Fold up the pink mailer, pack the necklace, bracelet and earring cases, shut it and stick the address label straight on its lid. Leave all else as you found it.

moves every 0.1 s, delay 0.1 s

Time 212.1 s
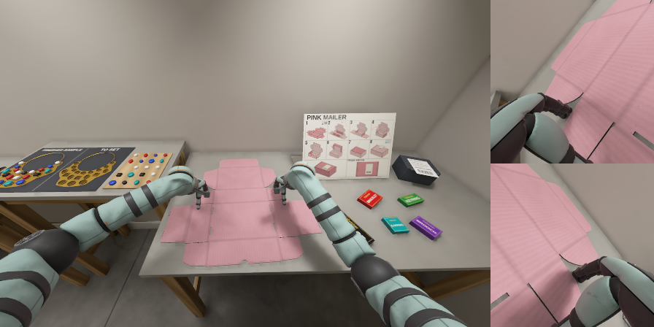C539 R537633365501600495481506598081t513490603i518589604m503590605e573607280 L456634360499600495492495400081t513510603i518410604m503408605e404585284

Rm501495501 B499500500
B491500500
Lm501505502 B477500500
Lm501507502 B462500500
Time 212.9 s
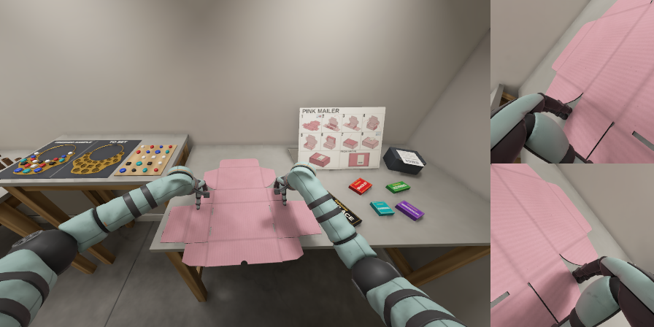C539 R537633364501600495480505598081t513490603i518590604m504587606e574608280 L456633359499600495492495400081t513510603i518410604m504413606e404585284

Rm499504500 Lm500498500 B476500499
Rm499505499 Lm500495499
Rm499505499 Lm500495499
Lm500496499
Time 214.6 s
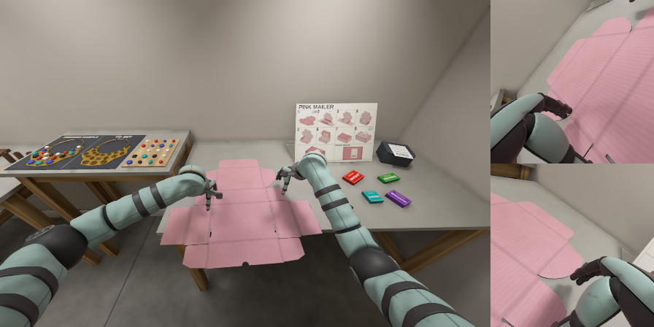C539 R538624370471595492495506600072t513497604i518581605m504583605e573604283 L470628352499600497491497401081t513511603i518411604m504409605e408585286

R505492505497513523500t499500500i500499500m500498500 L545501471501502499500
R505493505497513523500t500498500i500501500 L544500471
R505493505497513523500 L542500471501501500500
R505495505498513523500 L534502476501502500500
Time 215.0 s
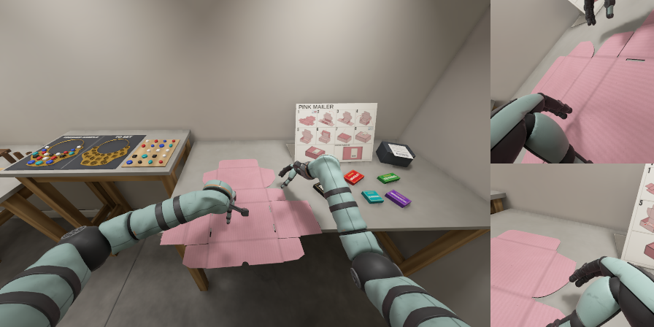C539 R540620373435576498513514598068t513499605i518580606m504580605e573607280 L492629338500600498488498401081t513511603i518411604m504410605e422591288

R504497506498513523500 L525504483e518505502
R504497507497513524500 L513510490e510504500
R503498506497513524500 L504512496501500500500
R502499506497513523500 L500507497508500500500
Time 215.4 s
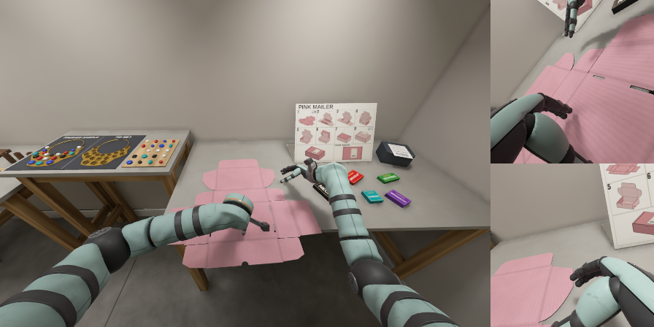C539 R541618377415551509524524594070t513498605i518581606m504580605e572609279 L501631333500600499486499401081t513511603i518411604m504410605e426593289

R502499507497513523500 L499500496514500501500
R502499506497513522500e496505496 L499497494517500501500
R502500506497512520500e499504495 L500498494518500501500
R500503503498507512500e500502498 L500499495518500501500
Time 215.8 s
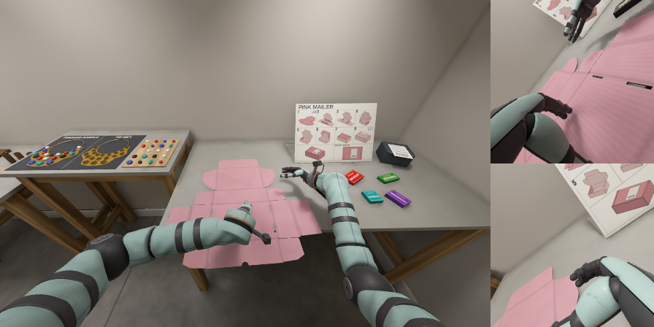C539 R542618381405517527531540586070t513498605i518581606m504580605e569613275 L502633332498598519487519403081t513510603i518411604m504410605e425598285

R498505500 L500499495517500501500
R497505499500499500500e503498502 L499499497510500501500
R493504499500497500500e505496504 L499500499504500500500
R480502499500490500500
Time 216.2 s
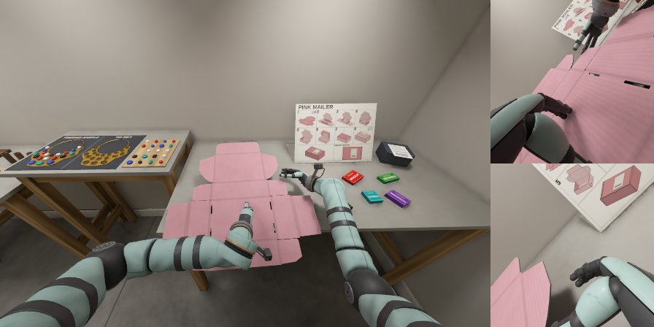C539 R542620382405510530531544584070t513498605i518581606m504580605e570613275 L502632331497593537486536408081t512511603i518411604m504410605e425600284

R467501498500483500500 Lt501500500
R461501498500480500500
R463498497500481500500
R478486491501488500500
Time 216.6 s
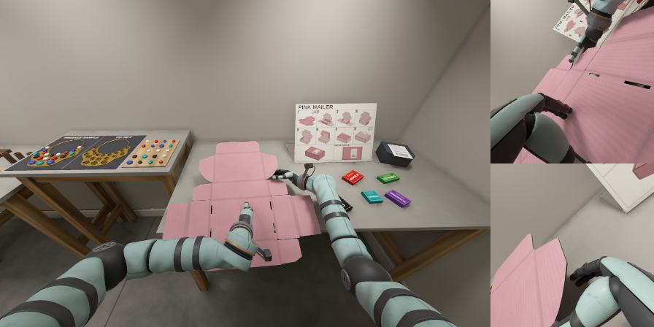C539 R529621381401510508512544589070t513498605i518581606m504580605e567607282 L502632331497593538486537408081t512511603i518411604m504410605e425600284

R494476483 L499501500500500500500t502499500
R501471478 L499502501494500500500
R502470476 L499503503489500500500
R502473474i500499500 L499504504486500499500m500502501e500491507
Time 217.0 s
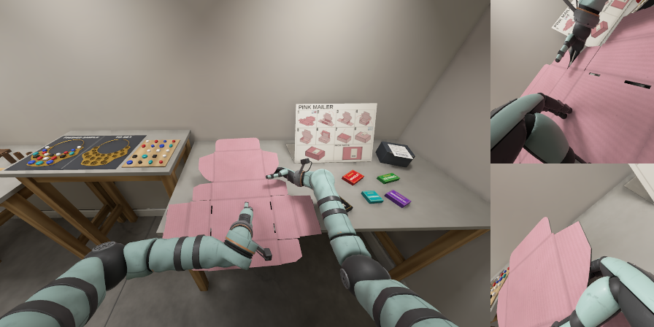C539 R524613375400510498503543590070t513498605i518581606m504580605e568609280 L502632331497594534486533407081t513511603i518411604m504409605e425600284

R502476472 L499504504485500499500
R502480469500499500500 L498505504484500499500
R502483467i501497500 L499505504484500499500m500503502
R501487465e508513479 L499505503484500499500t500499500
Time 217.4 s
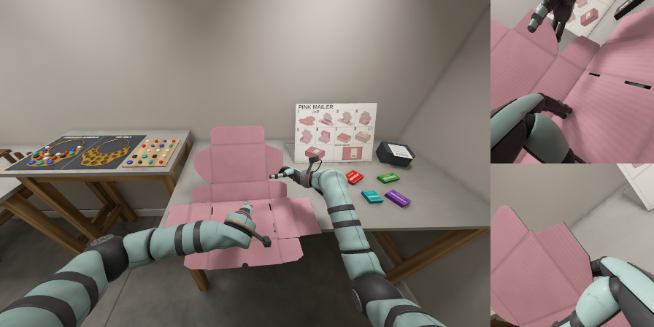C539 R525603362401510498503543590071t513498605i517582605m503581605e574615272 L502633332499599514486514402081t514510603i518411604m504409604e426596287

R501491464i501498500e506513478 L499505502484500499500t500498500
R501495465e507512477 L498504501490500499500t500497500
R502500468m500497500e507511476 Lt499500501
R502503470i500501500e506510476 L499507499496500500500
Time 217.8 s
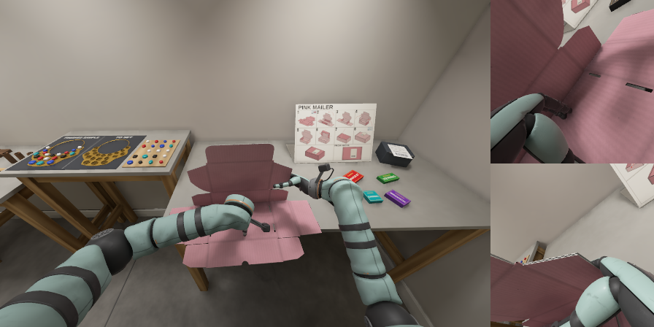C539 R526600347401510498503543590071t513498605i518579605m503583605e578621262 L502633333500600497486497401081t514509603i518411604m503410605e427594289

R501504473m500496500e505509477
R500503484i499501500 Lt500501500
R500500498m500496500 Lm500503502
R500496518
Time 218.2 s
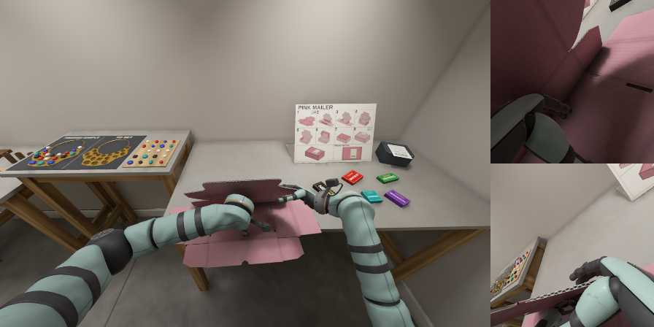C539 R526601337401510498503543590071t513498605i518580605m504582605e579625253 L502633334500600497486497401081t513510603i518411604m503410605e427594289

R500494535
R500497547m499498500e491483538 Lm501503503
R501502552m499499500e487481539
R508509550500502500500e489481533 Lm501503503
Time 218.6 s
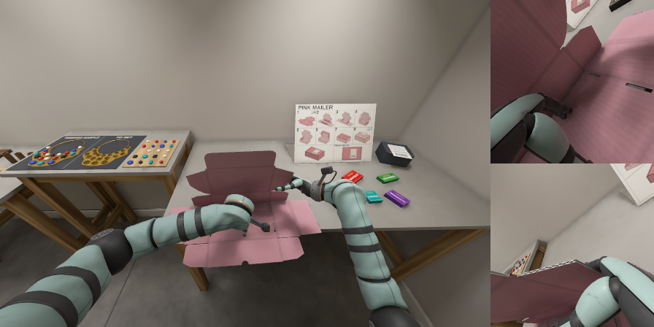C539 R527600350401510497501543590069t513498605i517580605m504579605e578620264 L502633334500600497486497401081t513511603i518411604m503410605e427594289

R516513544500506500500m500501500 Lm501503502
R523511530500514499500m500502500 L499507499
R526506515500523499500
R521501503500528499500
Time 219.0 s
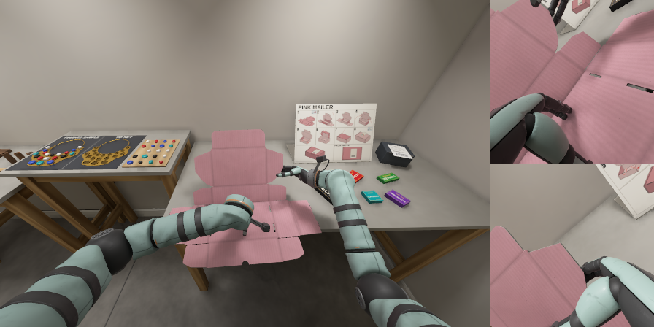C539 R535605369401510511514543589070t513498605i517580605m503580605e575616271 L502633333500600497486498401081t513511603i518411604m503411606e427594289

R514495495500528500500
R510489485500525500500e494517473
R507486478500521500500e502514474
R504490484501513500500e502508484
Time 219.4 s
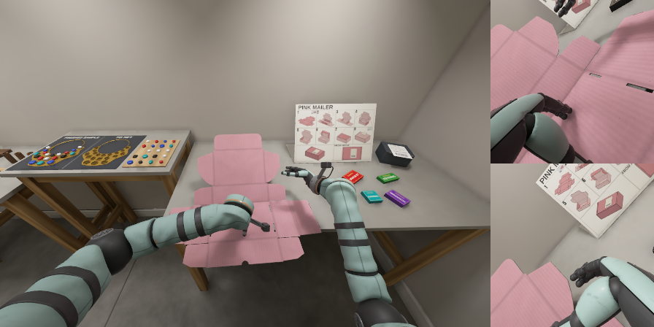C539 R541604367411511544544543579070t513498605i517580605m503580605e573622263 L502633334500600497486497401081t513511603i518411604m504410605e427594289

R501496495
hold
hold
hold
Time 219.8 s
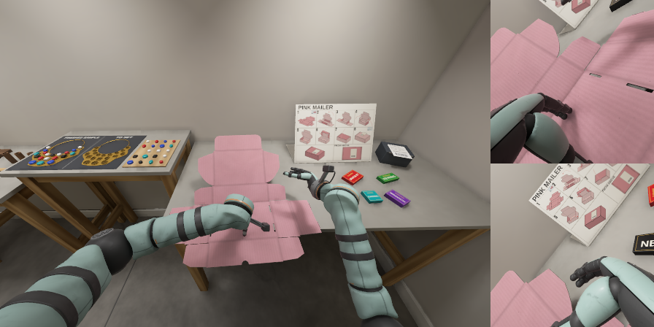C539 R542601364416510554553543573070t513498605i517580605m503580605e573624258 L502633334500600497486497401081t513511603i518411604m503410605e427594289

Lm501503501
hold
R500500501
hold
Lm500503502
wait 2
R500503484504497493500t500505500i500494500m500494500 L496496500497508500500
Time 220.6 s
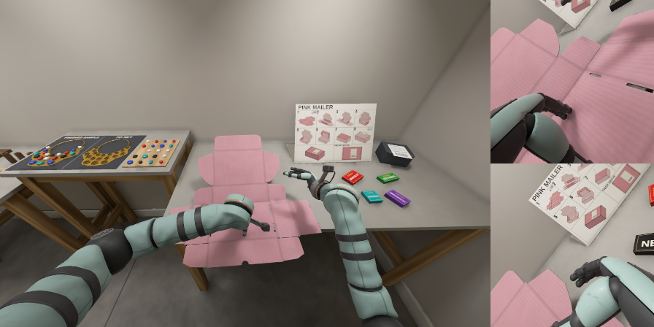C539 R542601364416510554553543574070t513498605i517580605m503580605e573624258 L502633334500600497486497401081t513511603i518411604m503410605e427594289

R502507467509494486500t500511500i500488500m500488500 L493486501497517500500
R503507457512492482500t500511500i500488500m500488500 L492485502499522499500m501501500
R502507451513490480500t500510500i500495500m500495500 L491490501500524498500m500498499
R502508450513490479500t500503500i500495500m500495500 L490495501501525499500
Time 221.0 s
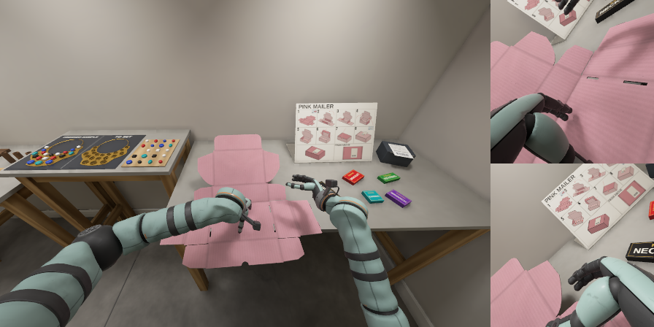C539 R543605351415520549553525581052t513506605i517570605m503570605e579626246 L500629333500600496466496406081t513511603i518411604m504413607e421590288

R502509450513490479500t500503500 L490497503501525499500
R501510451514490479500t500501500i500498500m500499500 L490498504501525499500
R501510452514490479500t500512498i500493499m500497499 L491498503501525498500
R499511453513490479500t499500500i500499500m501500500 L491498503502525498500
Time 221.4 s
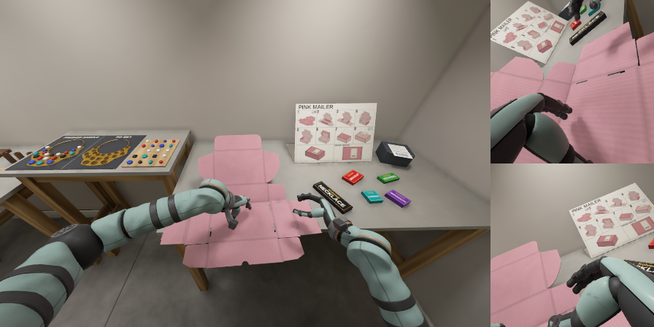C539 R544609330418537544544491590043t513511605i517566605m503566605e591626226 L496628335500600498433498426081t513511603i518411604m504411606e413587288

R496511456513490479500t500509499i500494500m500496500 L491498503502525499500
R491513463514490479500t500497500i500503500m500500501 L490499502502525499500
R486514470514490479500 L491500502502524499500
R482515477513490479500m500502500 L493506502501519499500
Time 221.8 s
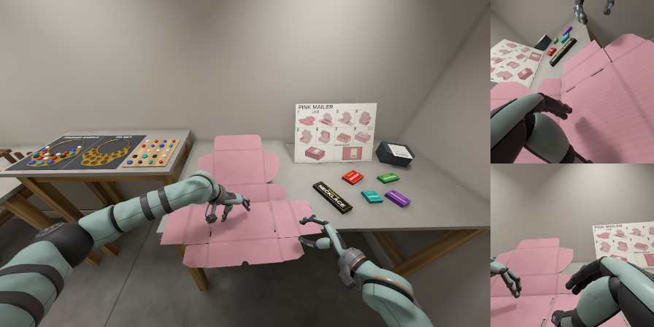C539 R543616312427554542523462589033t513517604i517562605m503564605e600619208 L492628337502600500410502456081t513511603i518411604m504411606e409585287

R478517482513490479500 L495512501501512500500
R474517486513490479500 L498516500501506500500
R472518488513490479500 L499515499500502500500
R471518489513490480500 L499509499
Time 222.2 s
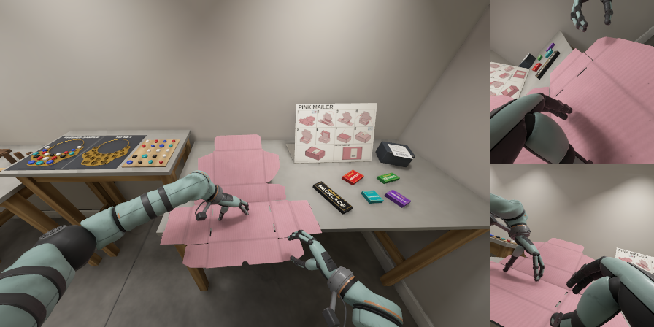C539 R534624303441567545495441581040t513514604i517566605m503566605e601618204 L490633338503600501403503476081t513511603i518411604m504411606e410587286

R471518491512491480500
R472517497511492481500
R473515504510492483500
R479508514506495490500
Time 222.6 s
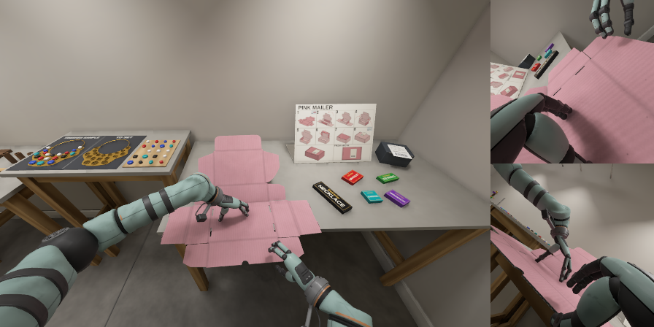C539 R521632301456573552465433565040t513514604i517566605m503566605e596622208 L490634338504600501403504476081t512511603i518411604m503410605e411588287

R487500521
R494486517498500498500
R497473510495500497500 Lt501499500
R498468511494500496500
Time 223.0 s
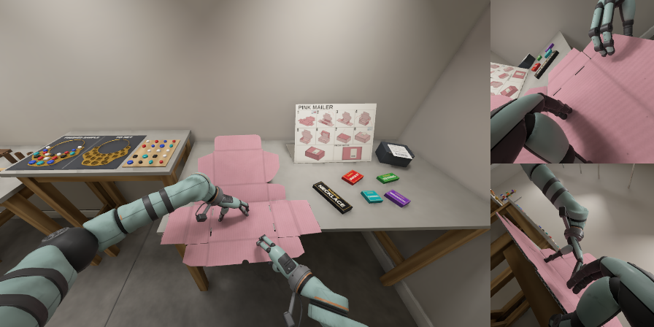C539 R515631308462576553455435561044t513510604i517566605m503566605e594625222 L490634338504600501403504475081t512511603i518411604m503410605e411588287

R497469517493500495500 Lm501499501
R496473523491500494500t499506500
R496478528490500493500t499507501 Lt501498501
R496485532492500494500
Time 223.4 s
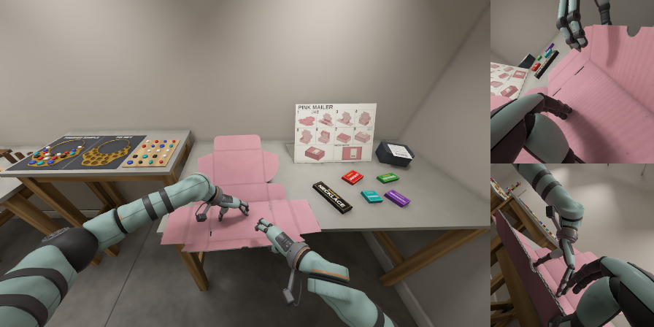C539 R514621315468583545451445567045t513508604i517566605m503566605e593624236 L490634338504600501403504475081t512511603i518411604m503410605e411588287

R497492534494500496500t499511500 Lm502500500
R497499533495500497500t499512499 Lt502498500
R497504529496500497500t498513499
R498503517t498512499 Lm503502501
